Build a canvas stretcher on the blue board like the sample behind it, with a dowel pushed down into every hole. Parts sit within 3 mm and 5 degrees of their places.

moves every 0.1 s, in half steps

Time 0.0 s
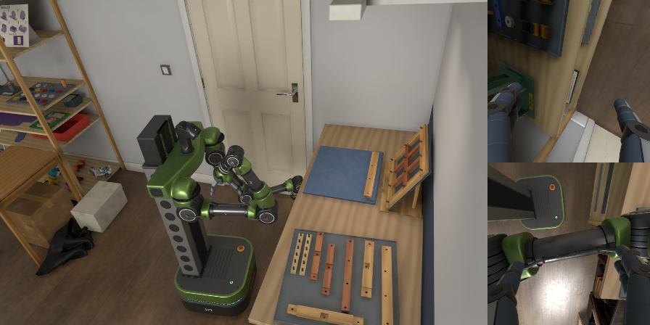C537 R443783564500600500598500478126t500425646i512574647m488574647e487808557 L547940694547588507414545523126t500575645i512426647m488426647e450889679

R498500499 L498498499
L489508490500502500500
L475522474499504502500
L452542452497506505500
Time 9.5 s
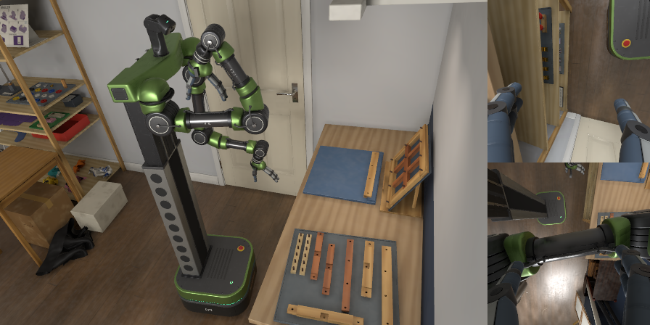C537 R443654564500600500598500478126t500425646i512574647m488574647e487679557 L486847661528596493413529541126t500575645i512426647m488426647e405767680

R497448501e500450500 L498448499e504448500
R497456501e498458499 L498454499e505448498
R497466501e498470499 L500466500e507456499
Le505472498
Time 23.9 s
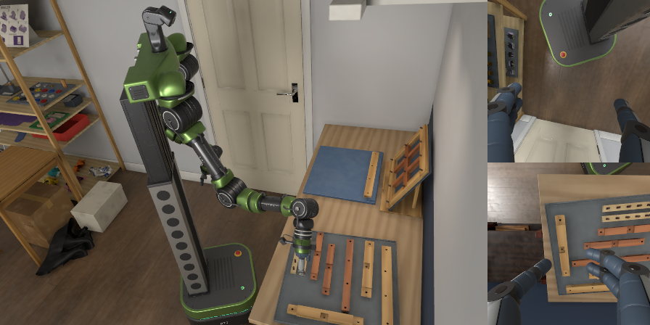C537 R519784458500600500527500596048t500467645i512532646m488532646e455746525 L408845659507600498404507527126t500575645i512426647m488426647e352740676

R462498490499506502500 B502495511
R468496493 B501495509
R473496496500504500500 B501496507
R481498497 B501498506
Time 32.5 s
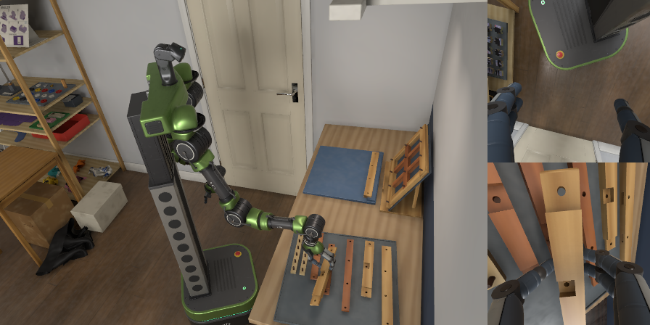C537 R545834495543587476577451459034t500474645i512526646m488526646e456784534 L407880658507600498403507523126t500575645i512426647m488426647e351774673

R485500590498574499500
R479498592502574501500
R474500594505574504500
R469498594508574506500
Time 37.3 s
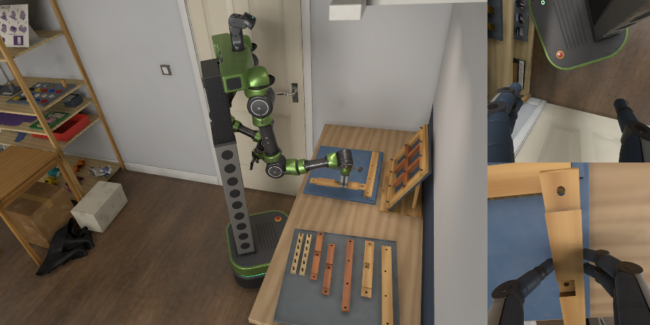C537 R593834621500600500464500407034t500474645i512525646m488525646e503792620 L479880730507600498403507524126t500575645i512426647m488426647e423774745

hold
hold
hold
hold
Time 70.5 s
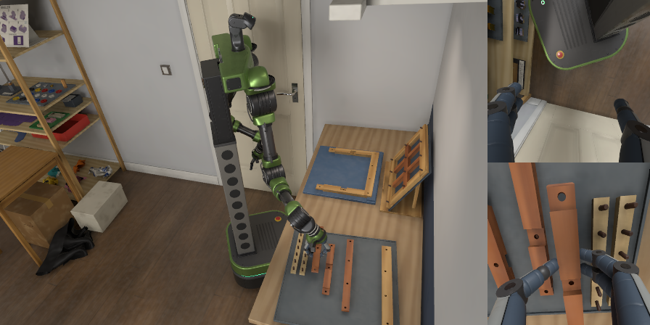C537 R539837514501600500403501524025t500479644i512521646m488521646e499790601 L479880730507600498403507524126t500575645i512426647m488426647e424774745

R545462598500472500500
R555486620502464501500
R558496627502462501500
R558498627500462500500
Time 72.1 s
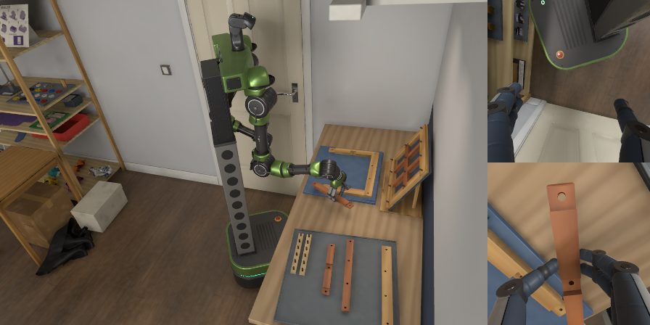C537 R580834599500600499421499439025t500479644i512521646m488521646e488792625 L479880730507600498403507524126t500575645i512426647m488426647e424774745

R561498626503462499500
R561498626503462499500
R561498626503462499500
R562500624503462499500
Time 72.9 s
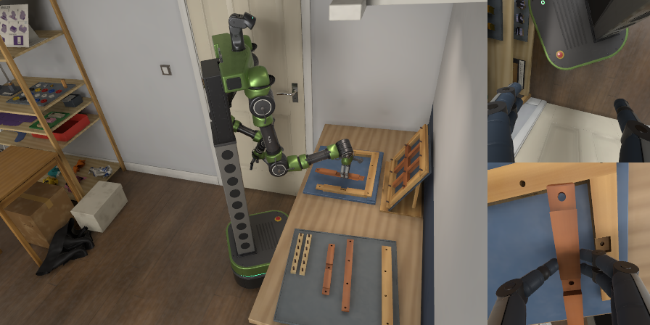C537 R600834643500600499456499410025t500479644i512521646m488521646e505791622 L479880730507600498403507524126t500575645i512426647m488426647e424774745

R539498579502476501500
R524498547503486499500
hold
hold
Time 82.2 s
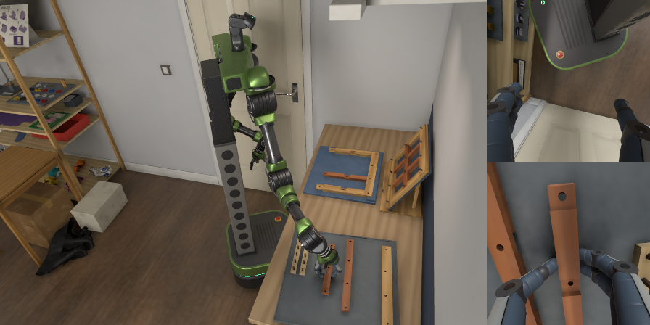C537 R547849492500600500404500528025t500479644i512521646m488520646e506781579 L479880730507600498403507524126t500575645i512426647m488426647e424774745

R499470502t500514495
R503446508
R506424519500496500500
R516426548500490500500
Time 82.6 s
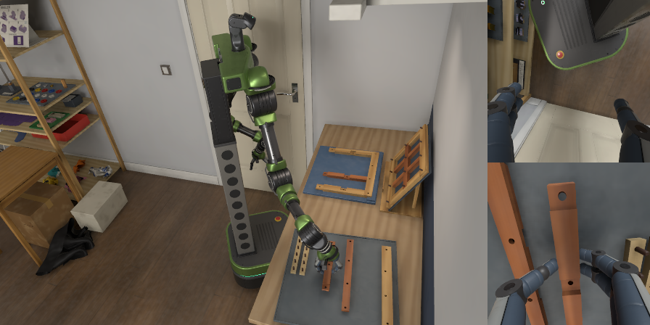C537 R548841493500600500404500527024t500479644i512521646m488520646e506782581 L479880730507600498403507524126t500575645i512426647m488426647e423774745

R532446589500480500500
R546472625500472500500
R552488644502468501500
R552496648502466501500
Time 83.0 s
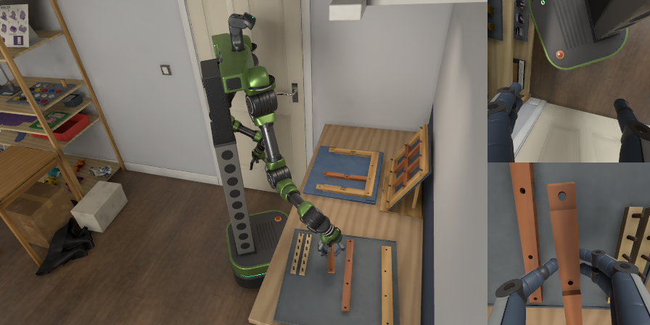C537 R554834511500600499401500513024t500479644i512521646m488520646e505787594 L479880730507600498403507524126t500575645i512426647m488426647e423774745

R552498648503466499500
R554500649503466499500
R552498648501466498500
R552498648500466500500
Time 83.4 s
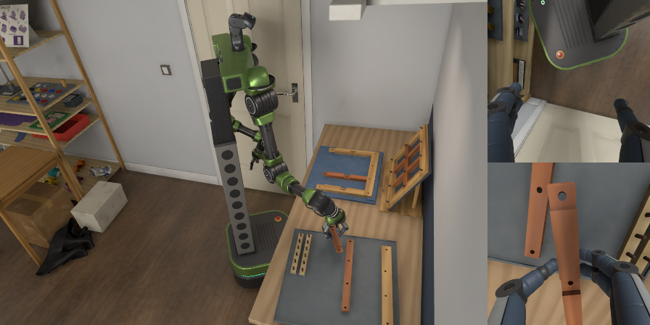C537 R564834537500600500400500493024t500479644i512521646m488520646e501791609 L479880730507600498403507524126t500575645i512426647m488426647e424774745

R552498648500468500500
R553500646503468499500
R553500646503466499500
R553500646503466499500
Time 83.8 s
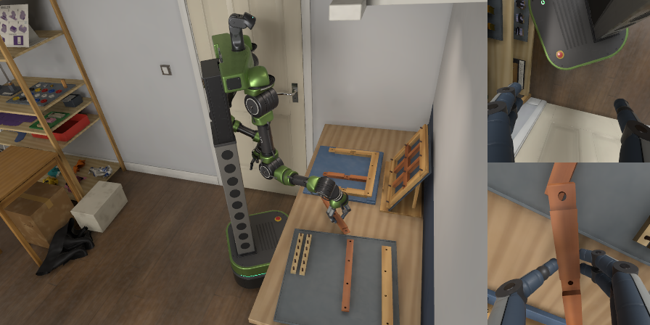C537 R573834562500600499404499473024t500479644i512521646m488520646e496792619 L479880730507600498403507524126t500575645i512426647m488426647e424774745

R553500646503466499500
R553500646503466499500
R553500646503466499500
R555500647501468498500
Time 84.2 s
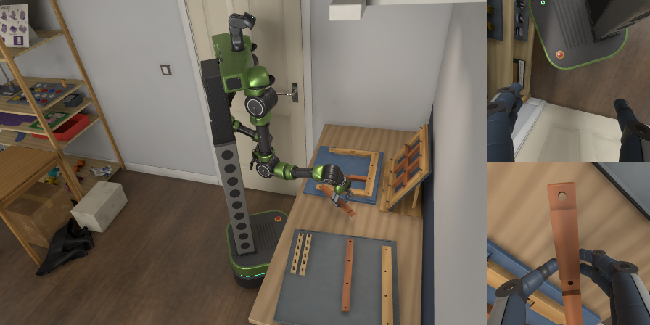C537 R582834588499600499411499454024t500479644i512521646m488520646e493792622 L479880730507600498403507524126t500575645i512426647m488426647e424774745

R555498647501468498500
R555498647503466499500
R556498645503466499500
R556500645503466499500
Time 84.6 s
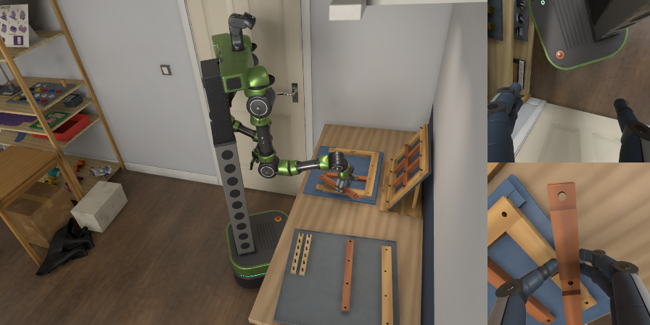C537 R592834614500600499422499437024t500479644i512521646m488520646e495792621 L479880730507600498403507524126t500575645i512426647m488426647e424774745

R555500647502468501500
R557500648502468501500
R557500648503466499500
R556500645503466499500
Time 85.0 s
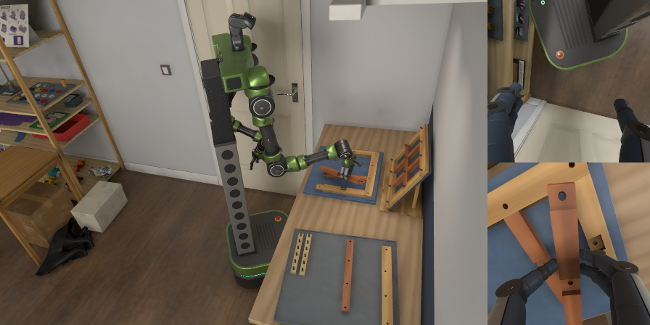C537 R601834640499600499437499423024t500479644i512521646m488520646e505791622 L479880730507600498403507524126t500575645i512426647m488426647e424774745

R556498645503466499500
R556498645503468499500
R554498640503468499500
R547498623501472498500
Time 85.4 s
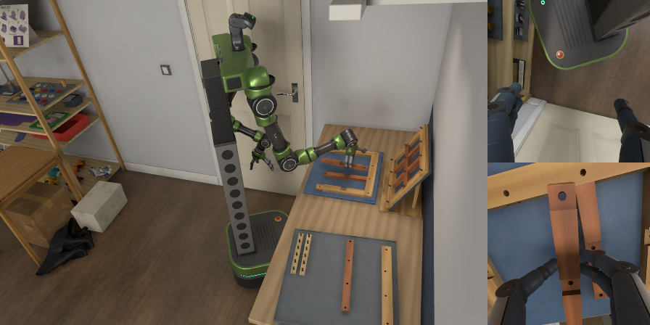C537 R611835665499600500453499412024t500479644i512521646m488520646e519788628 L479880730507600498403507524126t500575645i512426647m488426647e424774745

R537496596501478498500
R523496562501486498500
R511498532
hold
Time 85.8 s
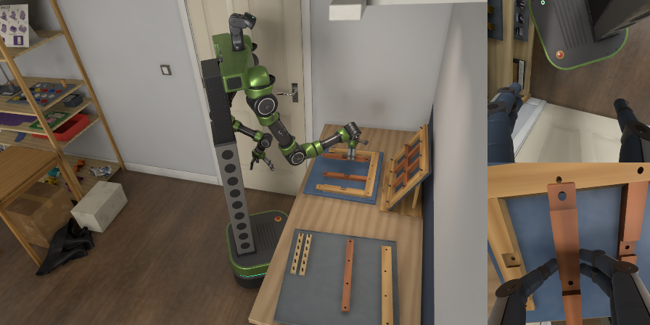C537 R616834678500600499463499407024t500479644i512521646m488520646e528785633 L479880730507600498403507524126t500575645i512426647m488426647e424774745

hold
R498498499502500501500
hold
hold
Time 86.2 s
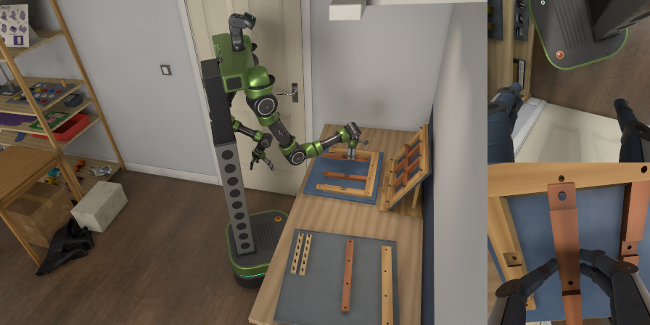C537 R616834679500600500463500407024t500479644i512521646m488520646e528785634 L479880730507600498403507524126t500575645i512426647m488426647e423774745

R498514499499500502500
R496532498498498504500
R494546499499498506500
R493550501499498506500
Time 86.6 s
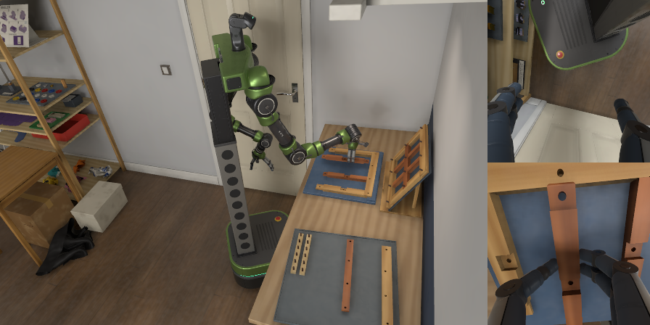C537 R615839679498600499464498407024t500479644i512521646m488520646e529785634 L479880730507600498403507524126t500575645i512426647m488426647e424774745

R494546499
R498538499
R507522495
R521508490
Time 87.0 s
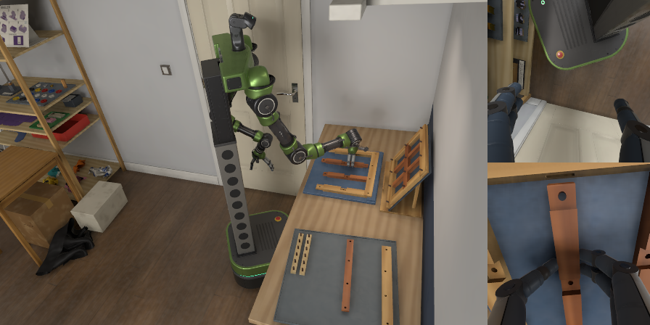C537 R615846679496600499464497407024t500479644i512521646m488520646e530784634 L479880730507600498403507524126t500575645i512426647m488426647e423774745

R532500485500500500500
R537500483
R535498484
R526498488
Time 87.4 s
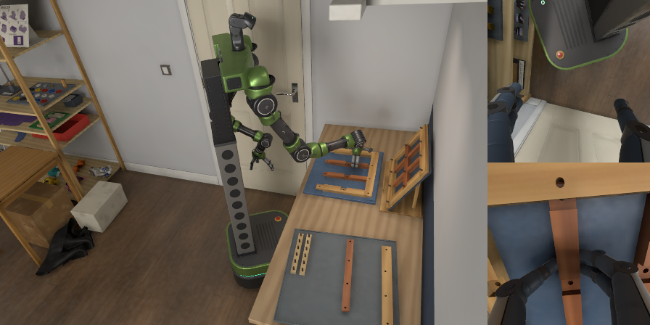C537 R621847676496600499464497407024t500479644i512520646m488520646e535781635 L479880730507600498403507524126t500575645i512426647m488426647e423774745

R515498492
hold
hold
hold
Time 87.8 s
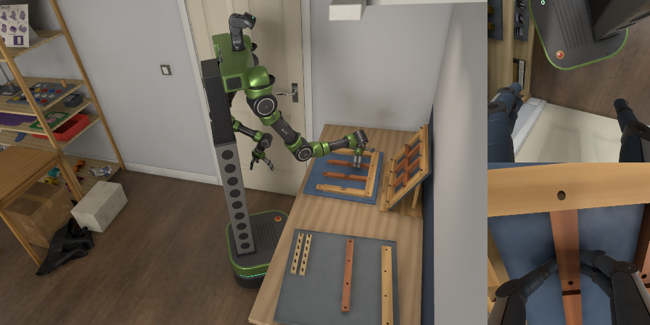C537 R623847676496600499464497407024t500479644i512520646m488520646e537780635 L479880730507600498403507524126t500575645i512426647m488426647e423774745

R501496498t500507498i500494498m500493498
R501492498t500499500i500499500m500499500
R501478498t500499500i500501500m500501500
R500460496t500498500i500503500m500503500
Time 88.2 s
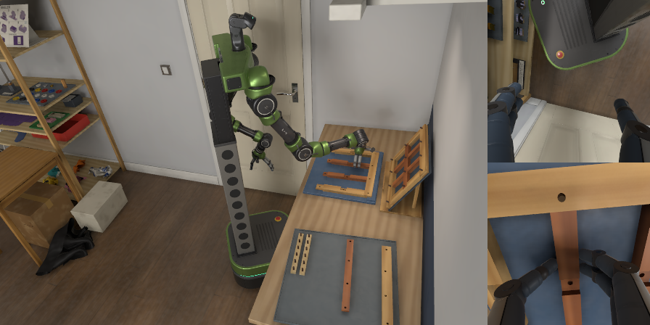C537 R624845675496600499464497407028t500476645i512522646m488522647e537780635 L479880730507600498403507524126t500575645i512426647m488426647e423774745

R497440483500506500500t500497500i500504500m500504500
R493432463500514500500t500492500i500508500m500509500
R487448422500528500500i500508500m500509500
R483472385500542500500t500494501
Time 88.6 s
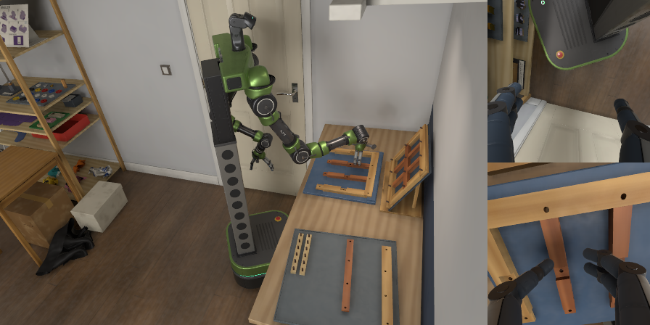C537 R623835667496600499454498411043t500469645i512529646m488530647e534782632 L479880730507600498403507524126t500575645i512426647m488426647e423774745

R479492356498552499500
R478498349498556499500
R477502346498556499500i500501500
R479502347499556497500
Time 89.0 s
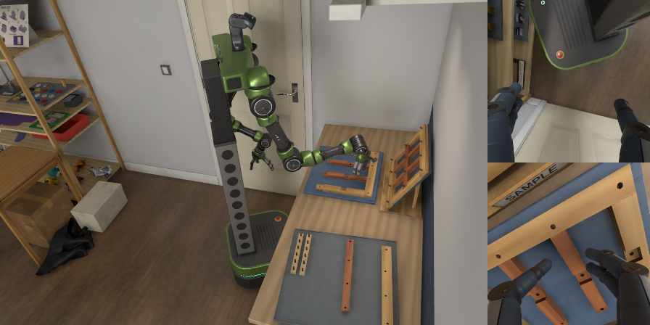C537 R619835641497600501428498431047t500467646i512531646m488532647e524787624 L479880730507600498403507524126t500575645i512426647m488426647e423774745

R478502349499556497500
R478502349498556499500
R478502349498558499500
R479502347498558499500
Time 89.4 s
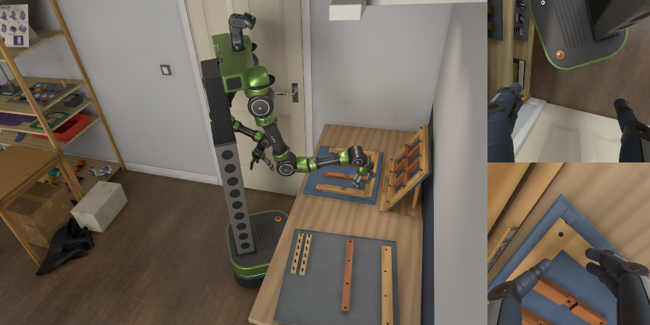C537 R616835614498600502409499460047t500467646i512532646m488532647e516789619 L479880730507600498403507524126t500575645i512426647m488426647e423774745

R478502349496556498500
R480502350496556498500
R480502350496556500500
R483502349498556499500
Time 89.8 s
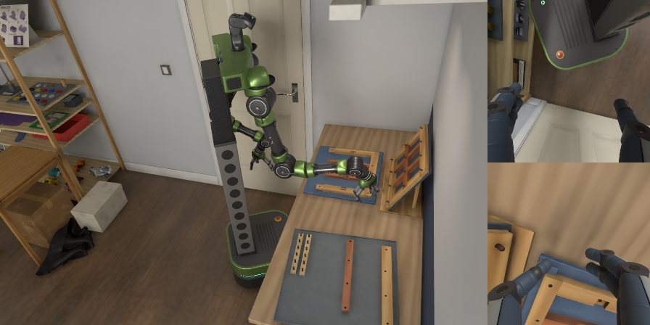C537 R613836588499600501400499493047t500467646i512532646m488532647e514790615 L479880730507600498403507524126t500575645i512426647m488426647e424774745

R494502348498554499500
R514502353498550499500
R550500366496540500500
R582500387496528500500
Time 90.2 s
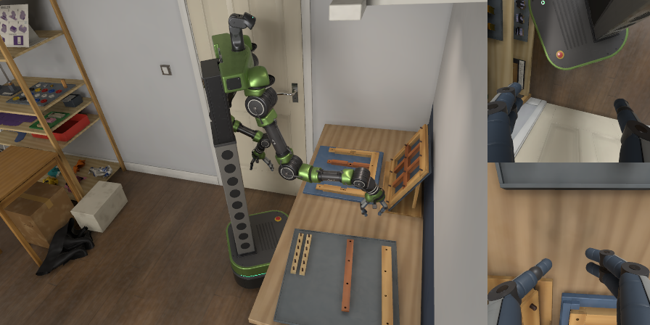C537 R617836563500600501402499521047t500467646i512532646m488532647e521787607 L479880730507600498403507524126t500575645i512426647m488426647e423774745

R608498411498516499500
R617498435498508499500
R604496455
R579496472
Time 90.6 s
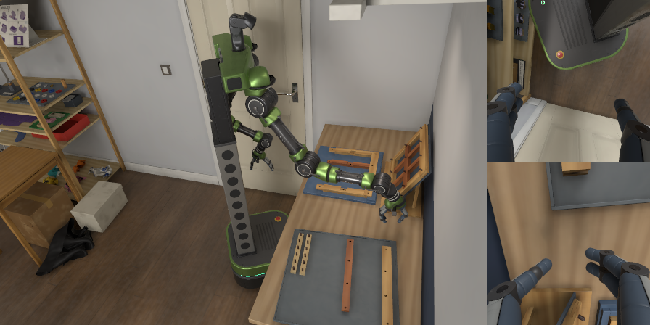C537 R635837551499600501404499527047t500467646i512532646m488532647e540776597 L479880730507600498403507524126t500575645i512426647m488426647e423774745

R545496486
hold
hold
hold
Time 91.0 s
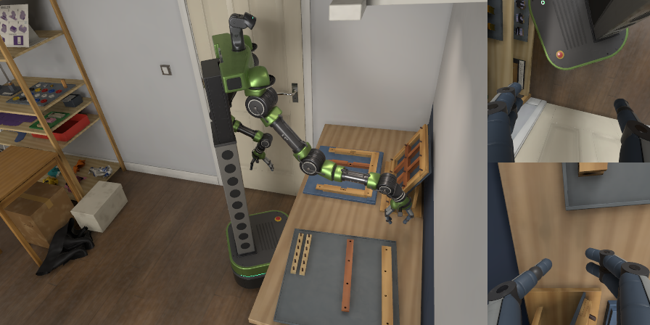C537 R639836550500600500403500526047t500467646i512532646m488532647e546771594 L479880730507600498403507524126t500575645i512426647m488426647e423774745

hold
B497495500
R499498502 B491486500
B485476499
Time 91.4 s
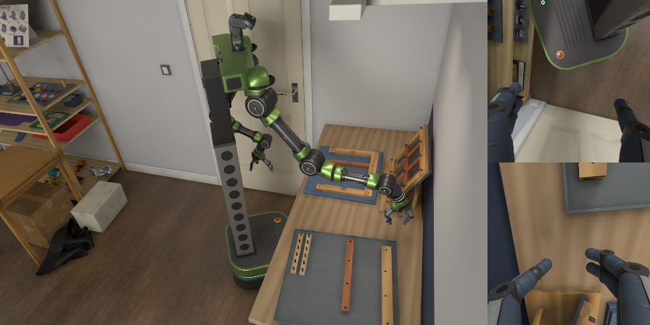C537 R638836547500600500403500526047t500467646i512532646m488532647e545771592 L478880727507600498403507524126t500575645i512426647m488426647e422774742

B479467499
B474459498
B469452498
B466448498
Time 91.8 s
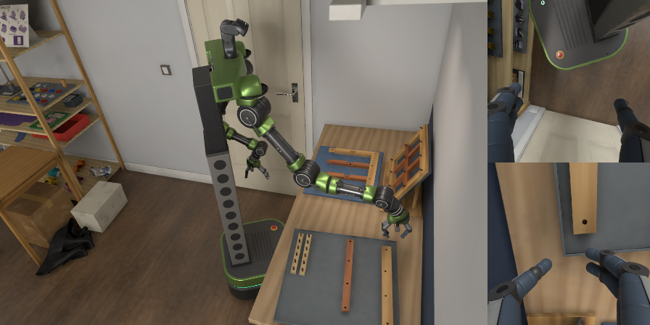C537 R628836525500600500404500527047t500467646i512532646m488532647e536771573 L469880706507600498403507525126t500575645i512426647m488426647e415774725

B464445499
B464443498
B464443498
B466446498
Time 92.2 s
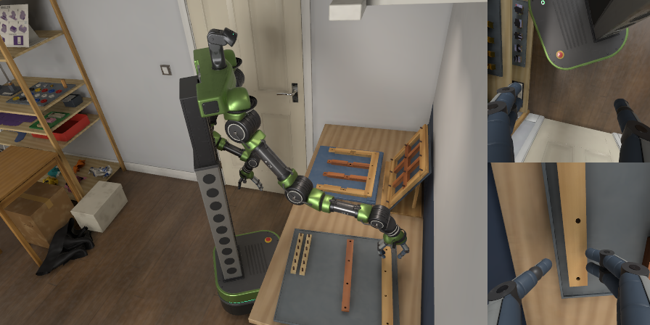C537 R616836498500600500404500527047t500467646i512532646m488532647e525771547 L458880680507600498404507525126t500575645i512426647m488426647e404774699

B468450499
B471455499
B475462499
B481471499
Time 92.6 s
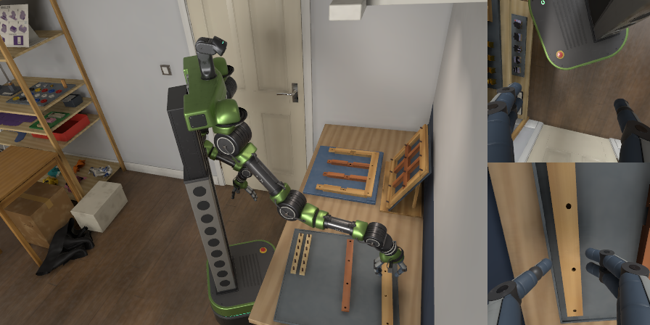C537 R607836478500600501404500527047t500467646i512532646m488532647e515771526 L449880660507600499404507525126t500575645i512426647m488426647e394774678

B487480499
B494490499
hold
hold
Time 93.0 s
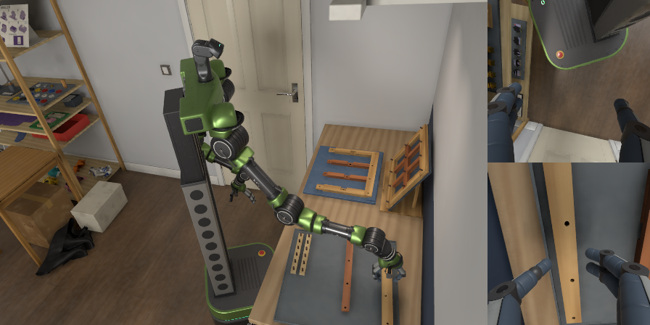C537 R605836473500600500404500528047t500467646i512532646m488532647e512771520 L447880656507600498404507526126t500575645i512426647m488426647e392774672

hold
hold
hold
hold
